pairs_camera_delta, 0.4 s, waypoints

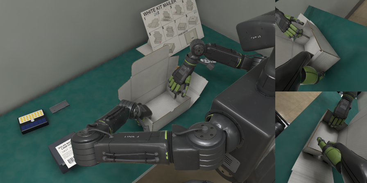R 228 -13 1300, 20 59 79, -81 55 -21, 0, tips 64 96 80, 23 80 105, 5 84 111, -13 78 106, -31 68 91. L 13 146 1214, -19 58 79, -76 43 -50, 6, tips 15 -47 123, 21 -67 124, 4 -69 124, -12 -68 121, -27 -70 109. Base. Camera 989, 0 -70 -71

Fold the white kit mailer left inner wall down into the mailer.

R: position x=+4 y=+5 z=+6 rotation rx=+0.4 ry=+1.1 rz=-0.9 thumb thumb_x=+0 thumb_y=+1 thumb_z=+0 index index_x=+1 index_y=+2 index_z=+3 middle middle_x=+0 middle_y=+0 middle_z=+0 ring ring_x=-1 ring_y=+2 ring_z=+2 little little_x=+0 little_y=+0 little_z=+0 | L: position x=+2 y=+3 z=+0 rotation rx=+4.5 ry=-2.3 rz=+3.2 grip=-6 thumb thumb_x=+0 thumb_y=-7 thumb_z=-3 index index_x=+0 index_y=+3 index_z=-1 middle middle_x=+0 middle_y=+1 middle_z=+0 ring ring_x=+0 ring_y=+2 ring_z=-1 little little_x=+0 little_y=+1 little_z=+0 | base forward=+0 left=+0 turn_left=+0.0
